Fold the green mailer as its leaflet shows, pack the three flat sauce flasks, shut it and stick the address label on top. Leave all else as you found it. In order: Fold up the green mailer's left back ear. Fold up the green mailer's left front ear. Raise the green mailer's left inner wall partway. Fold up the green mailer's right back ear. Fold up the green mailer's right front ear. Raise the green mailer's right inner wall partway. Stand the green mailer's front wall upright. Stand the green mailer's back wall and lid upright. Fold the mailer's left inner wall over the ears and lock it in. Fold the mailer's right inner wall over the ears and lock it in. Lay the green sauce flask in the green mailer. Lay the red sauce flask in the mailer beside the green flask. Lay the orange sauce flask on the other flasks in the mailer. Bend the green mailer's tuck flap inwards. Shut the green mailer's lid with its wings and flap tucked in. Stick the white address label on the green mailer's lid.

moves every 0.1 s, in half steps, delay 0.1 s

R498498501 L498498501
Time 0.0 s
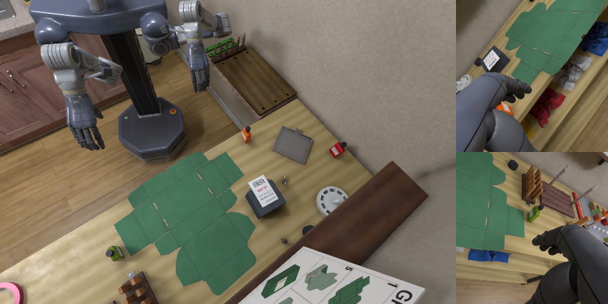C564 R414667345500600500521500402096t515488623i521606624m504606625r487607622l472604602e400675418 L487678417500600500479500598096t515512623i521394624m504394625r487393622l472396602e513674497

R498496501 L498496501
R498490501e500492500 L498488501e500492498
R495480503e500482500 L498478501e500482500
R495470503e500472500 L497470503e500472500
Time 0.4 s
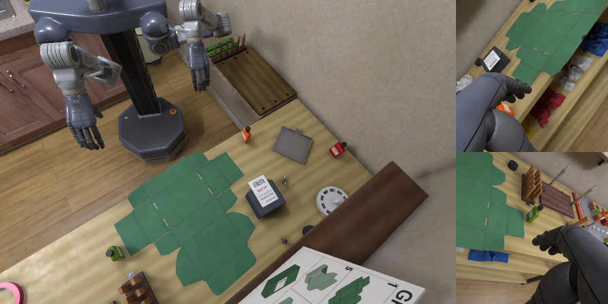C564 R414665345500600500521500402096t515488623i521606624m504606625r487607622l472604602e400673418 L487676417500600500479500598096t515512623i521394624m504394625r487393622l472396602e513672496

R497462503e500464500 L497462503e500464500
R498454501e499456498 L496454501e500458498
R498448501e497450497 L498448501e499454496
R498452501e497454497 L498452501e501458496
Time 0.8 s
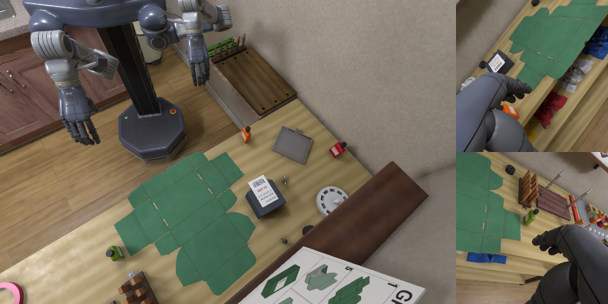C564 R414655345500600500521500402096t515488623i521606624m504606625r487607622l472604602e400663417 L487666417500600500479500598096t515512623i521394624m504394625r487393622l472396602e512663496

R498458501e500460498 L498458501e500462498
R498458501e500460500 L498458501e500460500
R498460501e500460500 L498460501e500460500
R498460501e500460500 L498458501e500460500
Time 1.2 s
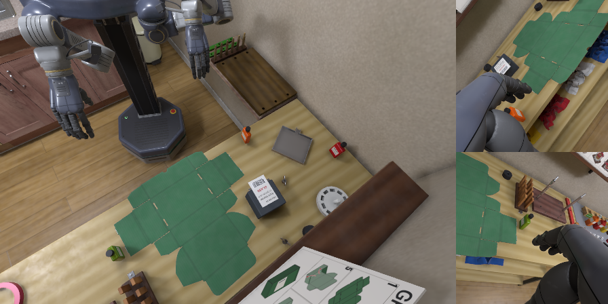C564 R414646345500600500521500402096t515488623i521606624m504606625r487607622l472604602e399654417 L487657417500600500479500598096t515512623i521394624m504394625r487393622l472396602e512654496

R496460501e500462500 L498460501e500462500
R495458503e498460500 L495458503e500462498
R497462503e500464498 L497462503e500466498
R498460501e500462498 L498460501e500462498
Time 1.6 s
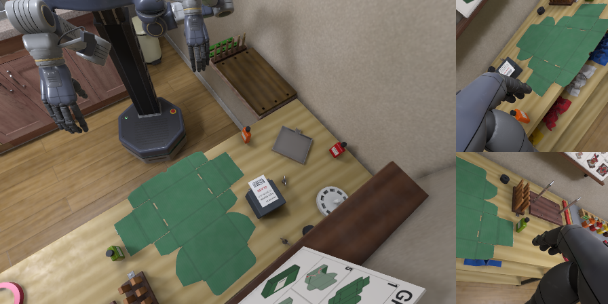C564 R414637345500600500521500402096t515488623i521606624m504606625r487607622l472604602e399646417 L487648417500600500479500598096t515512623i521394624m504394625r487393622l472396602e512645496

R498458501e500458500 L498458501e500458500
R496460501e500460500 L496458501e500460500
R497462503e500464500 L498462501e500464498
R497460503e499462498 L498460501e500462498
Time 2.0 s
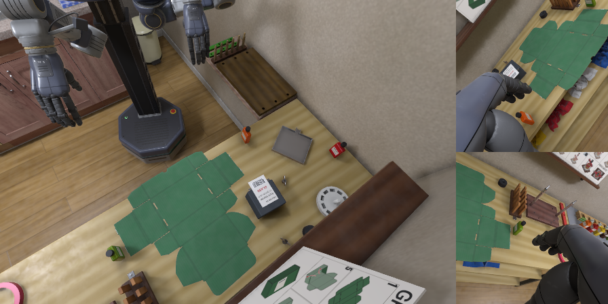C564 R414629345500600500521500402096t515488623i521606624m504606625r487607622l472604602e400637417 L487640417500600500479500598096t515512623i521394624m504394625r487393622l472396602e512636496

R498460501e500462500 L497460503e500462498
R496458501e500458500 L497456503e500460498
R495458503e500460500 L496458501e500460500
R497458503e499460498 L496458501e500460498
